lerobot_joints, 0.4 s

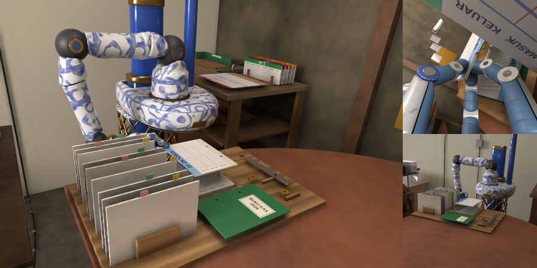R joints 88 80 5 114 51 82 -8, 283 -125 93, 73 68 8, 7 5 -100, 0, tips 0 -10 146, 6 5 145, -4 5 145. Torso joints 549. Base. Camera 1071 -516 524, -77 51 -39, 53 84 6
{"j1.pos": 88.5, "j2.pos": 79.6, "j3.pos": 5.1, "j4.pos": 114.3, "j5.pos": 50.6, "j6.pos": 82.1, "j7.pos": -8.0, "grip.pos": 0, "thumb_x.pos": 0.0, "thumb_y.pos": -9.6, "thumb_z.pos": 146.3, "index_x.pos": 5.5, "index_y.pos": 5.1, "index_z.pos": 145.3, "middle_x.pos": -4.2, "middle_y.pos": 5.0, "middle_z.pos": 145.2, "t1.pos": 548.8, "forward.pos": 0.0, "left.pos": 0.0, "turn_left.pos": 0.0}

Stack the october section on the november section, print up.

{"j1.pos": 88.5, "j2.pos": 80.5, "j3.pos": 5.1, "j4.pos": 113.5, "j5.pos": 50.6, "j6.pos": 82.2, "j7.pos": -8.1, "grip.pos": 19, "thumb_x.pos": 0.0, "thumb_y.pos": 14.8, "thumb_z.pos": 129.6, "index_x.pos": -21.1, "index_y.pos": -12.2, "index_z.pos": 121.5, "middle_x.pos": 21.3, "middle_y.pos": -12.2, "middle_z.pos": 121.5, "t1.pos": 548.9, "forward.pos": -0.1, "left.pos": 0.1, "turn_left.pos": 0.0}
